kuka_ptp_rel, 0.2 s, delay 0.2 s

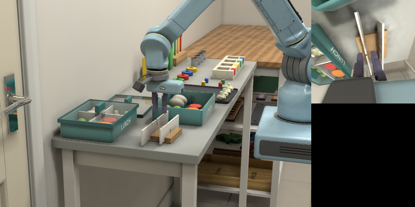R joints -54 37 -29 108 13 49 93, 468 268 78, 0 0 -100, -100 10 0, 17. Torso joints 521. Base. Camera 54 1686 516, 27 -92 -28, -96 -28 0

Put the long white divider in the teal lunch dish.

; hold
